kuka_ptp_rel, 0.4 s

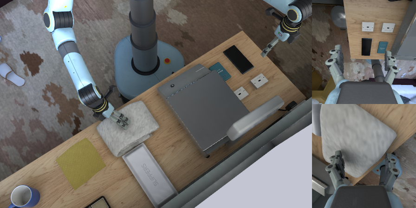R joints 5 31 75 44 -67 48, 448 -433 35, 29 17 -94, -81 -49 -34, 104. L joints 49 0 56 0 -105 0, 615 241 231, 0 0 -100, 0 -100 0, 104. Torso joints 609. Camera 881 -519 1262, -30 21 -93, 57 82 0

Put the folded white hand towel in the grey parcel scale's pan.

R: PTP_REL {A1 -8.63, A2 3.56, A3 7.54, A4 3.07, A5 2.44, A6 3.42}
L: PTP_REL {A1 -0.01, A2 -0.05, A3 0.06, A4 -0.05, A5 -0.04, A6 0.01}
